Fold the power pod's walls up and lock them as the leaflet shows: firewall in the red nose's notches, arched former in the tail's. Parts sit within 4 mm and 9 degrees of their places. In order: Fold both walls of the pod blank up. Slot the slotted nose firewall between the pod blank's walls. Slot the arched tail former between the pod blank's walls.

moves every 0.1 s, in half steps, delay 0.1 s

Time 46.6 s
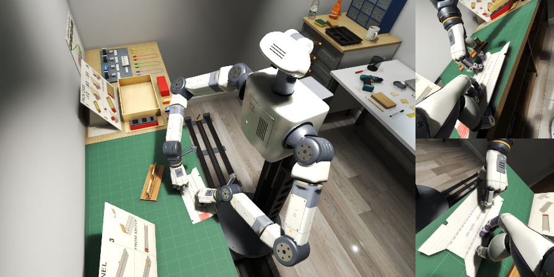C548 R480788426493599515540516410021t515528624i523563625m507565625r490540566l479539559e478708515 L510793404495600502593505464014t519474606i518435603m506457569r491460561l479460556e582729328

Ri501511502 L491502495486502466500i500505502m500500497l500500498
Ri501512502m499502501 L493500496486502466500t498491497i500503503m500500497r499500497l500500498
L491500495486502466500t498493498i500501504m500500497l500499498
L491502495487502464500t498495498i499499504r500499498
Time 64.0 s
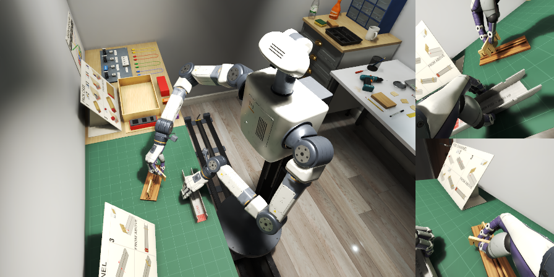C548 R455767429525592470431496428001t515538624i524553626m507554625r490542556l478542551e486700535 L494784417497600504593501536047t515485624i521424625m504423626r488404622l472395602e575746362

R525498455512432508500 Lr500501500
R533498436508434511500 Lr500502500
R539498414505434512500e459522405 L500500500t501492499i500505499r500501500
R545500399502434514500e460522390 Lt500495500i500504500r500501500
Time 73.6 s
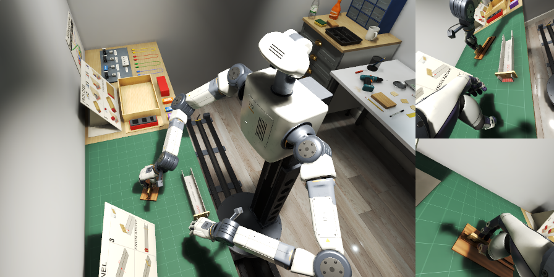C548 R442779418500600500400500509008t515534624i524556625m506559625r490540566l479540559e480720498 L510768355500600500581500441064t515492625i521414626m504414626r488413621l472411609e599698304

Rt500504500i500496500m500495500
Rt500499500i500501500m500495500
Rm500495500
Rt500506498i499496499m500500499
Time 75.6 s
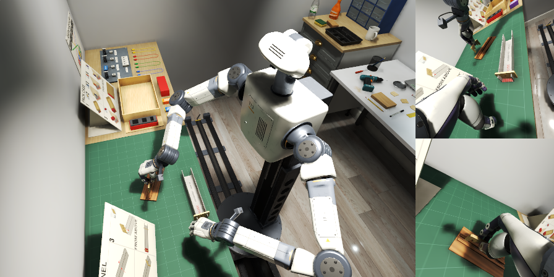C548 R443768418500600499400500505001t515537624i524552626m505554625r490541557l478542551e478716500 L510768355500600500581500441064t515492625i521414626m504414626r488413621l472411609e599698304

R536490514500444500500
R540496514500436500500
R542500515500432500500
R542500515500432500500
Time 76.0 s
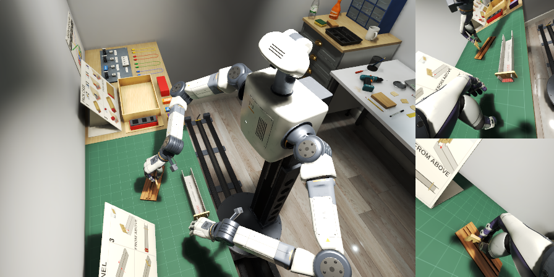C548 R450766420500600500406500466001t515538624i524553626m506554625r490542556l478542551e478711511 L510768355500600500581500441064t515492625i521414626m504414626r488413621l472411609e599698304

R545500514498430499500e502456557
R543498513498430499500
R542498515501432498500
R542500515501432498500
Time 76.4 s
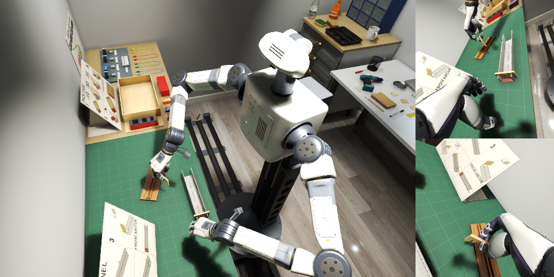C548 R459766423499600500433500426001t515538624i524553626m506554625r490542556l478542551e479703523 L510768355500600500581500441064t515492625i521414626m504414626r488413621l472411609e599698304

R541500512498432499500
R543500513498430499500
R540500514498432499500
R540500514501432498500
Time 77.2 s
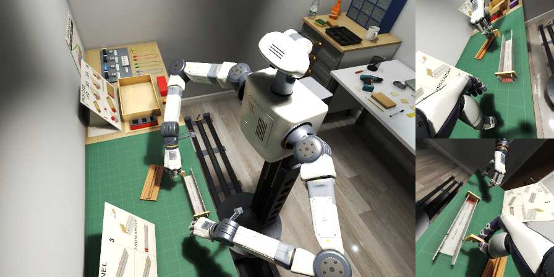C548 R476766429499600500520500402001t515538624i524553626m506554625r490542556l478542551e476690528 L510768355500600500581500441064t515492625i521414626m504414626r488413621l472411609e599698304

R550512517501482498500
R554516517
R548514516
R530510511
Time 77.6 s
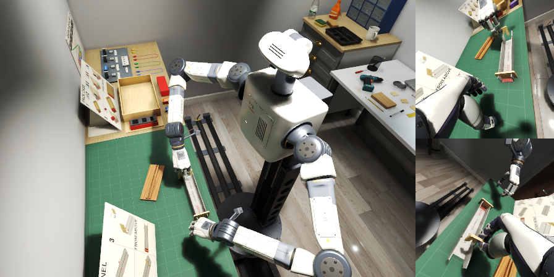C548 R487768432500600500532500405001t515538624i524553626m506554625r490543556l478542551e477690530 L510768355500600500581500441064t515492625i521414626m504414626r488413621l472411609e599698304

R513506505
hold
hold
hold
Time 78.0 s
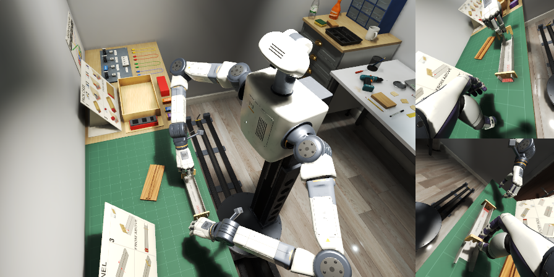C548 R489769432500600500532500405001t515538624i524553626m506554625r490543556l478542551e478690530 L510768355500600500581500441064t515492625i521414626m504414626r488413621l472411609e599698304

R502502501500504500500
R502504501498508499500
R504506502498510499500
R502506501499510502500
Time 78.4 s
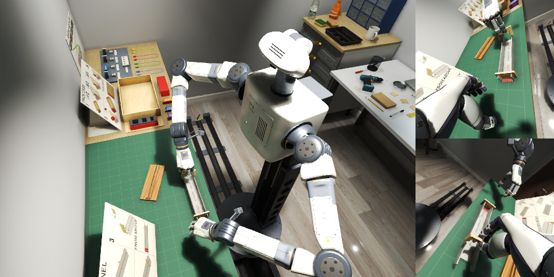C548 R489770432501600499528499404001t515538624i524553626m506554625r490543556l478542551e478690531 L510768355500600500581500441064t515492625i521414626m504414626r488413621l472411609e599698304

R502514501499506502500
R500524500i497489495
R500530500
R500530500
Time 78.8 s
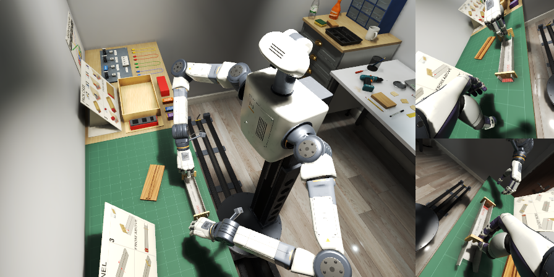C548 R489773433500600499525499403001t515537624i523553626m506554625r490543556l478542551e479692531 L510768355500600500581500441064t515492625i521414626m504414626r488413621l472411609e599698304

R500524500
R497520501501502498500
R497518501
R498516499501500498500
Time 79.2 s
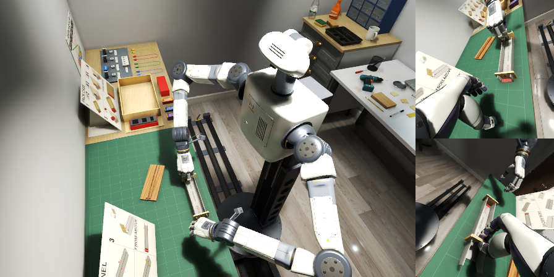C548 R489778433501600499524499403001t515537624i523552625m506554625r490543556l478542551e479695529 L510768355500600500581500441064t515492625i521414626m504414626r488413621l472411609e599698304

R498514499
R500512500
R500510500
hold
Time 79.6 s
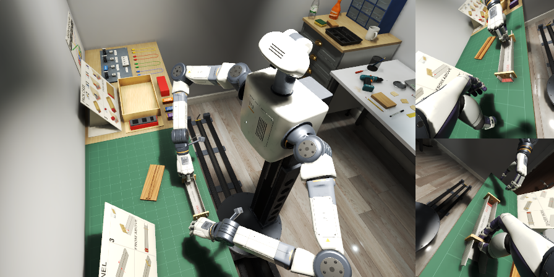C548 R489781433501600499525499403001t515537624i523552625m506554625r490543556l478542551e479695529 L510768355500600500581500441064t515492625i521414626m504414626r488413621l472411609e599698304

hold
Rt503512496i499492497m500495497
Rt501504499i500497499m500498499
Rt500499500i500501500m500501500
Rt500497500i500503500m500503500
Rt500496500i500505500m500505500
Rt500494500i500511500m500507500r500499502l501498502
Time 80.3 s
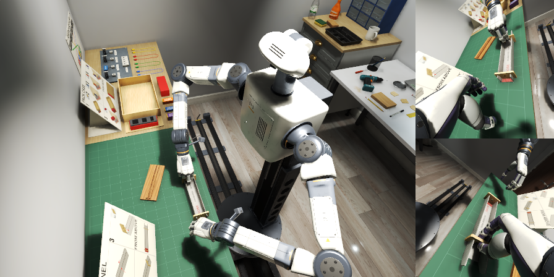C548 R489781432501600499525499403005t515535624i523554626m506556625r490543556l478542551e479696528 L510768355500600500581500441064t515492625i521414626m504414626r488413621l472411609e599698304

Rt500497500i500507500r500498506l500499502
Rr500499504l500498506
R500498500t500496500i500505500m500506501l500499504
R500488500t500486500i500514500m500515501r500500502
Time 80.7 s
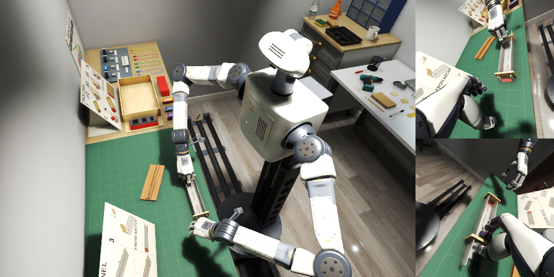C548 R489781433501600499525499403017t515530624i523562625m506562625r490541561l478540554e479696528 L510768355500600500581500441064t515492625i521414626m504414626r488413621l472411609e599698304

R500476500l500500502
R496456503r500500502
R495442506r500500502
R481434520500496500500r500500502l501500501
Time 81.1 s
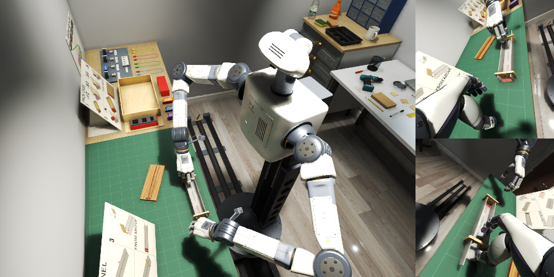C548 R489775433501600499524499403044t514517624i523576626m506577626r490541563l478540558e479692531 L510768355500600500581500441064t515492625i521414626m504414626r488413621l472411609e599698304

R468436533500492500500l501500501
R458446542502492501500r500499501
R461458541502492501500r500499501l500499501
R470472532500494500500r500499501
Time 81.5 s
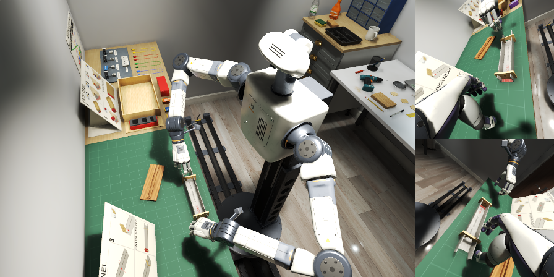C548 R483764439500600499528499404045t514516624i523576626m506577626r490541565l479540559e481685537 L510768355500600500581500441064t515492625i521414626m504414626r488413621l472411609e599698304

R478484520500496500500
R487492512
hold
hold
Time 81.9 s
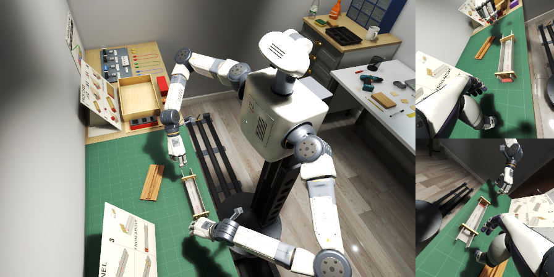C548 R478759443500600499531499405046t514516624i523576626m506577626r490540566l479539560e483682540 L510768355500600500581500441064t515492625i521414626m504414626r488413621l472411609e599698304

hold
hold
hold
hold
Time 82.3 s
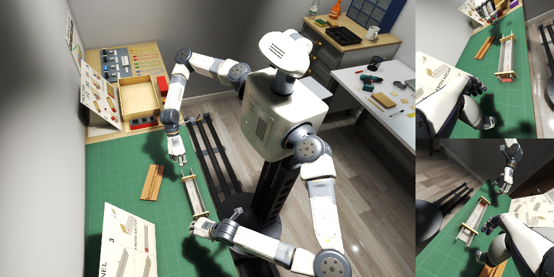C548 R478759444500600500531500405046t514516624i523576626m506577626r490540566l479539560e483682540 L510768355500600500581500441064t515492625i521414626m504414626r488413621l472411609e599698304

hold
hold
hold
hold
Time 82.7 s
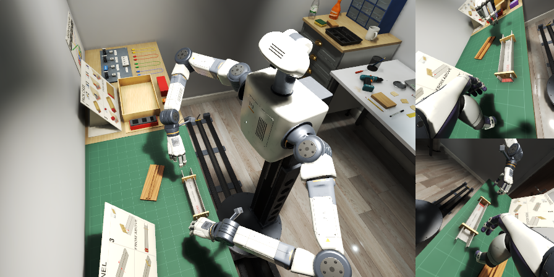C548 R478759444500600500531500405046t514516624i523576626m506577626r490540566l479539560e483682540 L510768355500600500581500441064t515492625i521414626m504414626r488413621l472411609e599698304

done
